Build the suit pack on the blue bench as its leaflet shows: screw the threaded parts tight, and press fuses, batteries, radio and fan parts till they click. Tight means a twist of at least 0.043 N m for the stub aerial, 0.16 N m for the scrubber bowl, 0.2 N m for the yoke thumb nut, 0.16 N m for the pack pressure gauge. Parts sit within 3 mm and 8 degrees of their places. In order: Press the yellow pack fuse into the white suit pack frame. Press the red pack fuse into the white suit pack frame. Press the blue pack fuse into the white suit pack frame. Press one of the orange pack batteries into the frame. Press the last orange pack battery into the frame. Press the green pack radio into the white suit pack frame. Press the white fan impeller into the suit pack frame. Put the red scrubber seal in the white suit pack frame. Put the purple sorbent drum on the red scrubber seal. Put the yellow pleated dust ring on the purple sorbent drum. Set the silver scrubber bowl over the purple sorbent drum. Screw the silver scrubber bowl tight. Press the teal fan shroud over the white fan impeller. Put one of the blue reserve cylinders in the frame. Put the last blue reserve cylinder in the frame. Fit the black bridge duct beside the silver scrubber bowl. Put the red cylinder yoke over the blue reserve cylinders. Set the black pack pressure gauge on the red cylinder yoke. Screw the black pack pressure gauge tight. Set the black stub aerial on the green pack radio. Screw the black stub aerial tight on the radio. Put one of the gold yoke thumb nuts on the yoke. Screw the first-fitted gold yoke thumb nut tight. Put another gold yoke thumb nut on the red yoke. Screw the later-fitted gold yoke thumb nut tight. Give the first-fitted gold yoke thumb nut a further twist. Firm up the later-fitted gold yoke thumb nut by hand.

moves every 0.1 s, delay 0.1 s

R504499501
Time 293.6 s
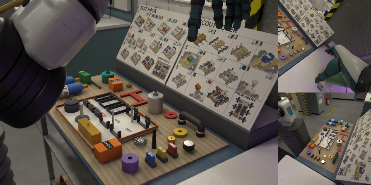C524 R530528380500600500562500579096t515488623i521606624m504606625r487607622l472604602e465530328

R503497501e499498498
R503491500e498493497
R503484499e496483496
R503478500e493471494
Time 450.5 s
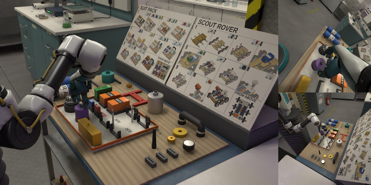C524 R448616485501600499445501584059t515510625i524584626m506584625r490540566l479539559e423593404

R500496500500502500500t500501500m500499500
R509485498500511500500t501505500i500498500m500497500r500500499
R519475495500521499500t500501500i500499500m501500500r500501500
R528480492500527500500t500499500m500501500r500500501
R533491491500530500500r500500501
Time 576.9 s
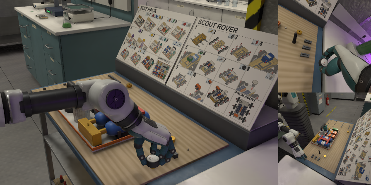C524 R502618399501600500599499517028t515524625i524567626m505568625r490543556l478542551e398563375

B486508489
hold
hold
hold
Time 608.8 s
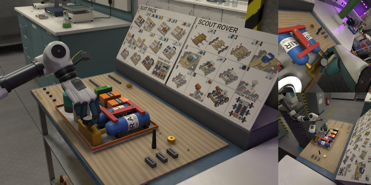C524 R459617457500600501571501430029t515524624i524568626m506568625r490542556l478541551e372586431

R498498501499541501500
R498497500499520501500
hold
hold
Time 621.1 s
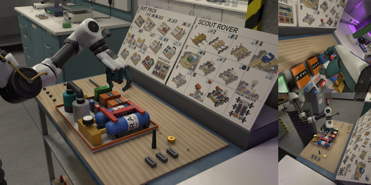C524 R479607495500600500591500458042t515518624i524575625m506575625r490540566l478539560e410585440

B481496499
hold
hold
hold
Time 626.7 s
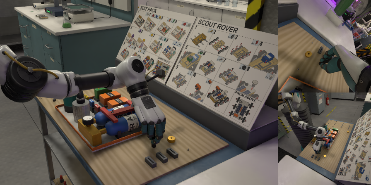C524 R511626444500600499554500416003t515537624i524553626m506556625r490540562l479539556e425570426

R499481500r500500497l500500498
hold
Rr500501497l500501498
hold
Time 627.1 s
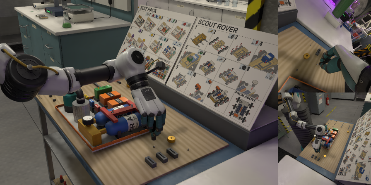C524 R511621444500600499554499416002t515536624i524552626m506555625r490540559l479539553e426568424

R499494501
R498475501r500501499l500501499
R497456503500498500500
R490454513500491500500
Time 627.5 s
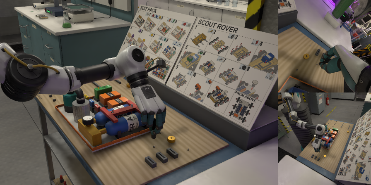C524 R511614444500600499555499416002t515536624i524552626m506555625r490541557l478541552e428565420

R481464526500483500500r499502499l500501499
R474480538500477500500
R471492545500474500500
R470498548499473501500
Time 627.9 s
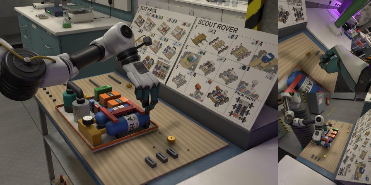C524 R503602457501600499575499434002t515536624i524552626m506555625r490543556l478542551e427565415

R470499548499472501500
R472499545500471500500
R473499542501469500500
R476499536501468500500
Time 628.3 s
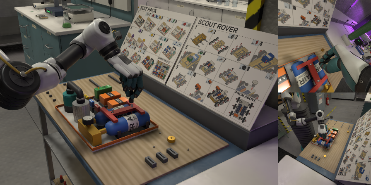C524 R490602476501600499595499470002t515536624i524552626m506555625r490543556l478542551e420574419

R480498530501468499500
R483498526501468499500
R484499524501467500500
R486499521501467500500
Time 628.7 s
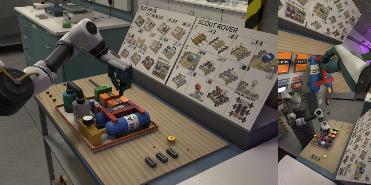C524 R483602488502600500599498512002t515536624i524552626m506555625r490543556l478542551e418575417

R487499520501468500500
R487499519501468500500
R488498518501468500500
R489498517501467500500
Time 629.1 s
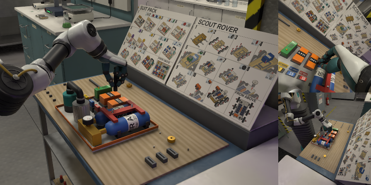C524 R477602496502600501583497556002t515536624i524552626m506555625r490543556l478542551e421570410

R489498518501467500500
R489499518501467500500
R489499517501467500500
R489498517501468500500
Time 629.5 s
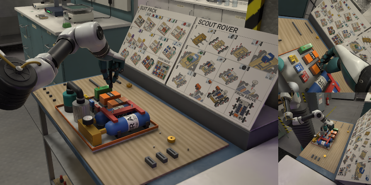C524 R473602504502600503546497589002t515536624i524552626m506555625r490543556l478542551e425566410

R489498517500468500500t500513496i498492497
R489498517500468500500
R489499518501467500500
R489499517501467499500
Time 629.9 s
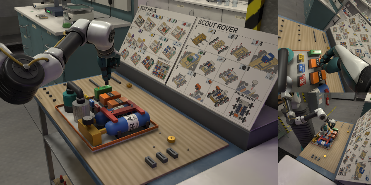C524 R468602512501600504495496600002t515536624i524552625m506555625r490543556l478542551e427568423

R488498517501467499500
R488498517500468499500
R488499517500468500500
R489501516500468500500
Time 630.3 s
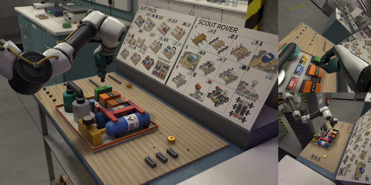C524 R463603519499600505449495586002t515536624i524552625m506555625r490543556l478542551e426569443

R490504515500468499500
R492511512500469499500
R493516509500472499500
R495512504501483500500
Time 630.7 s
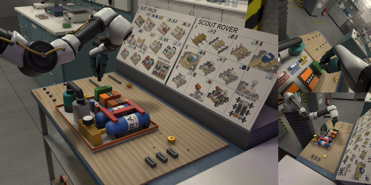C524 R460606525497600505419495558002t515536624i524552625m506555625r490543556l478542551e424566459

R497505501
R499501498
R498500498500500499500
R498499499t502514495
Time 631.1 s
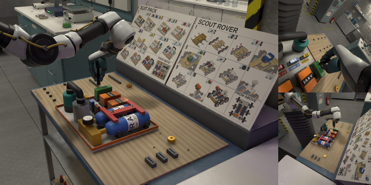C524 R459610526496600505411494545002t515536624i524552625m506555625r490543556l478542551e423563466

hold
hold
hold
hold
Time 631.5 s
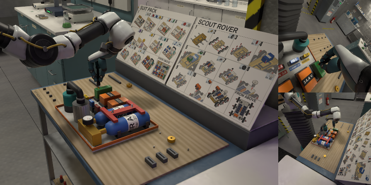C524 R459610526497600505411495545002t515536624i524552625m506555625r490543556l478542551e423563466

hold
hold
R498497499
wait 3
R498500499
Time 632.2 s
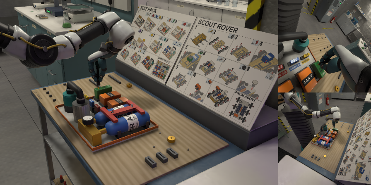C524 R459610526497600505411495545002t515536624i524552625m506555625r490543556l478542551e423564466

R498501499499500499500
R498502499
R498501499
R498502499
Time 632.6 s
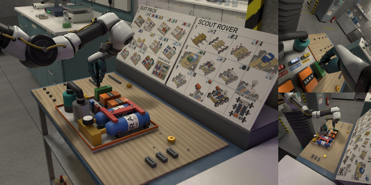C524 R459611526498600504411496545002t515536624i524552625m506555625r490543556l478542551e422564466

R498503499
R499502499
hold
hold
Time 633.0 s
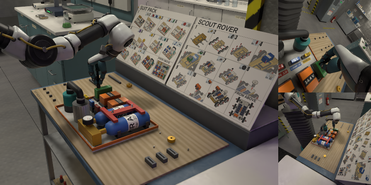C524 R459613526498600504411496545002t515536624i524552625m506555625r490543556l478542551e422564466

hold
R498498499500518499500
R498499499500537499500
R497499498501546500500
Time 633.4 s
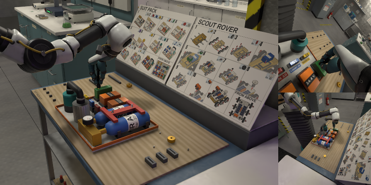C524 R459613526499600504420497560002t515536624i524552625m506555625r490543556l478542551e422566463

R497497499501550500500
R497497500501552500500t501514496m500491495
R497498500501551500500
R497497501501551500500
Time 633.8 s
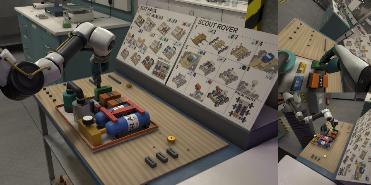C524 R458613526502600504480497598002t515537624i524552625m506556626r490543556l478542551e417578441

R497497501500551500500
R497498501500551499500
R498498501500550499500
R498497501500550499500
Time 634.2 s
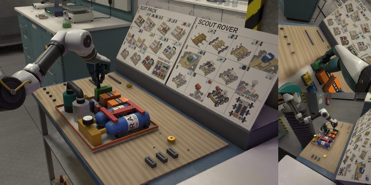C524 R458613526504600502551496586002t514537624i524552625m507556626r490543556l478542551e402588441

R499497501500553500500t503513496m499489495
R499498501499555500500
R499498501499556499500
R499497501499556499500
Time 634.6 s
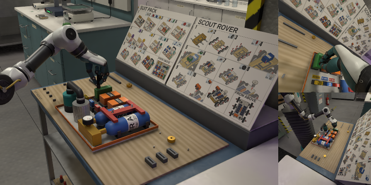C524 R458613527504600498597497526002t515537625i524552625m506556626r490543556l478542551e388590457

R499497501499555499500
R500497501499556499500
R500497500500555500500
R500497500500553500500
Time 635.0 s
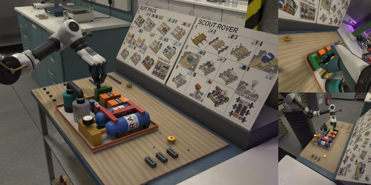C524 R459613527501600496579497439002t515536625i524551625m506555625r490543556l478542551e390578481

R499497500499538500500
R499497499499518500500
hold
hold
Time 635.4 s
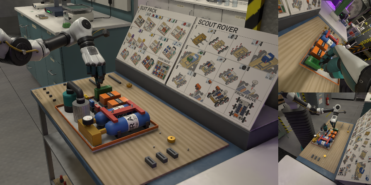C524 R459613527499600495554496416002t515536625i524551625m506555626r490543556l478542551e394569488

R498497500500499500500t502513496m499491495
R499497500500498500500t501506498i499497499m500496498
Rt500499500i500501500m500501500
R498497500500498499500t500497500i500503500m500503500
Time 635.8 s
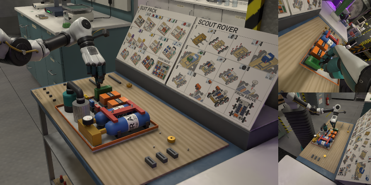C524 R459613527499600495556496417004t515535625i524552626m506556626r490543556l478542551e394570488

Rt500496500i500504500m500504500
R498498500500495500500t500491500i500513500m500509500r500499502l500499501
R499499500500479500500t500495500i500515500m500508500r500498506l501498505
R498501499501460500500i500509500m500505500r500499504l500498504
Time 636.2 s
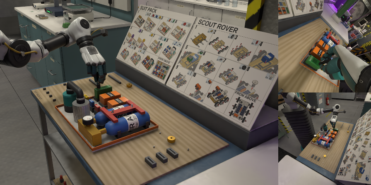C524 R459613527500600495567496426021t515528625i524564626m506564626r490542558l478541552e392573485

R497501498501452500500i500501500r501497504l501498506
R497500498501450500500r501498504
R498500499500450500500m500499500l501500504
R498501499500449500500r500500502l500500502
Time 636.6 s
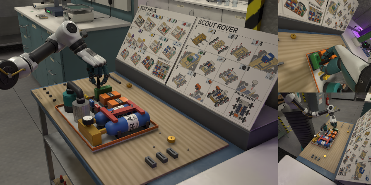C524 R459613527502600497598497480022t515528625i524565626m506566626r491539563l479539558e386584473

R498500499501449500500r499500502
R499500499501450501500r499501501
R499500499501450501500r500501501
R499501499501450501500r500501501
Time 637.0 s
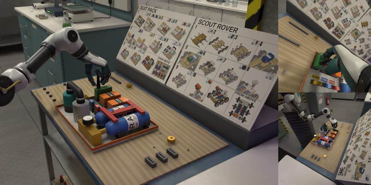C524 R459614526503600499586498551022t515528625i524565626m506565626r490540565l478539559e389591455

R498501499500449501500
R499500499500449501500
R499500500500450502500
R500500500500450502500
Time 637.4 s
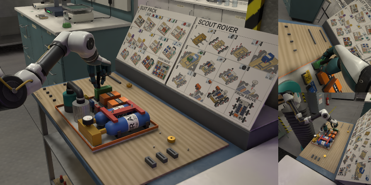C524 R458615526503600501528499596022t515528625i524565626m506565626r490540566l478539559e404587441

R500500500500450502500
R500500500499449502500
R500500500499450501500
R499499500499451501500
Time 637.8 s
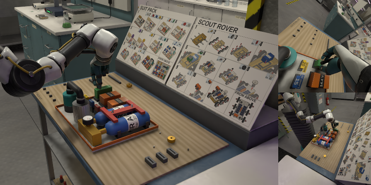C524 R459616526501600500456500590022t515528625i524565626m506565626r490540566l478539559e417577446

R499499500499456501500
R498499500499461501500
R498498500500467501500
R497497499500481500500
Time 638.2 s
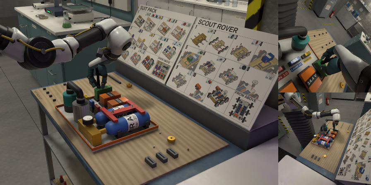C524 R459617527500600501409499542022t515528625i524565626m506565626r490540566l478539559e421562471

hold
R498498498
hold
hold
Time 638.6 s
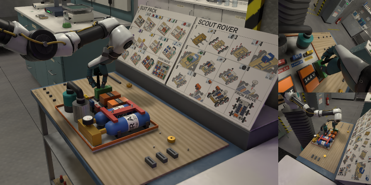C524 R459617526500600500407500537022t515528625i524565626m506565626r490540566l478539559e421561472

hold
hold
R498498500
hold
hold
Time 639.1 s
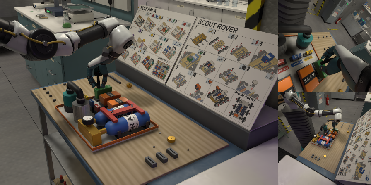C524 R459617527500600500407500537022t515528625i524565626m506565626r490540566l478539559e421561473

Rt500504500i500497500m500497500
R498498499500501500500t500506500i500494500m500494500
R498498499500502500500t500506500
R498498499500502500500t500506500i499494500m500494500
R498498499500502500500t500501500i499494500m500494500
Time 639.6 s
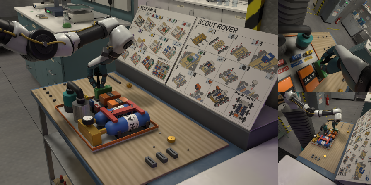C524 R459617526500600500408500539012t515533625i524560626m506560626r490540566l478539559e421561472

R498498500500504500500t500500499i500494499m500494499
R498499500500517500500t500504499i500498499m500499499
R499499499500531499500t501512497i499497498m500498498r500500499
R499498498500539500500t501516496i499496499m500497498r500500497l501500497
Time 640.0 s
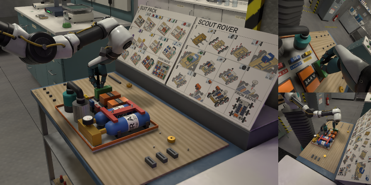C524 R459617527500600500416500555007t514533625i524556625m506555625r490540566l478539559e420568463

R498498499500545500500t502516495i498494498m500494497
R498498500500549500500t503516494i498492497m500492496r500500497
R497498500501550500500r500500497l501501497
R497498500501550500500t503516495
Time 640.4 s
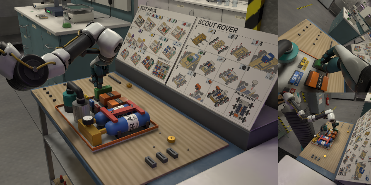C524 R459617526500600499460501592005t514536625i524556626m507556625r490540563l479539557e417576448

R497498500501551499500m499492496r500500497
R497498501500550499500r500501497l500500498
R497498501500550500500
R498498501500551500500
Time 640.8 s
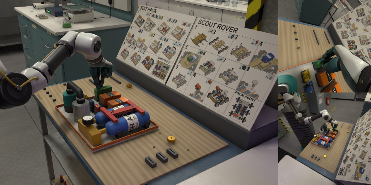C524 R459617526500600500540500591005t514536625i524556625m506556625r490541559l479540553e402588443

R498498501500551499500t504516495m499491496r500501498l500501498
R498498501499550499500
R498498501499550500500
R498498501499551500500t504516495m500492496r499501499l500501499
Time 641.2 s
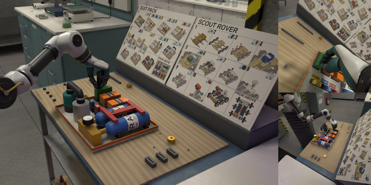C524 R459617526499600500588500548005t514536625i524556625m506555625r490542557l479541551e391591453

R499498501499551499500
R499498501499550499500
R498498501499550500500
R499498501499551500500
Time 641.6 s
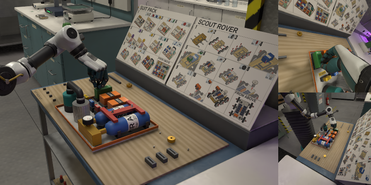C524 R459617526500600501597500476005t515536625i524556625m506555625r490542556l478542551e386586469

R499498501499551500500
R499498500499542500500
R499497500499522500500
hold
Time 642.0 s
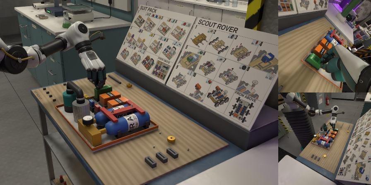C524 R459617526500600500559500419005t515536625i524556625m506555625r490542556l478542551e393573484

R498497500500501500500
hold
R499498500
hold
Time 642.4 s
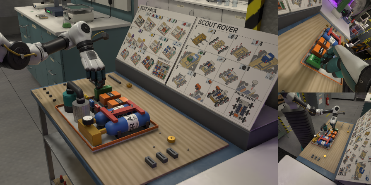C524 R458617526500600500554500416005t515536625i524557626m506555625r490542556l478542551e393572486

hold
R499498500500499500500t501509497i499495498m500496498
Rt500501500i500499500m500499500
R499498500500498500500t500498500i500502500m500502500
R499498500500495500500t500496500i500504500m500504500
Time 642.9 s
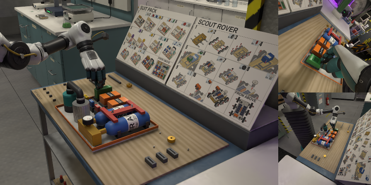C524 R459617526500600500555500417007t515535625i524557626m506556626r490542556l478542551e393572486

R499498500501478500500t500492499i500508499m500509499r500499502l500499501
R499498500501460500500t500494500i500507500m500509500r500500504l500499504
R498499498500451499500t500497500i500504500m500508500r500499503l501498506
R498498498500450499500m500502500r500499506l500500504
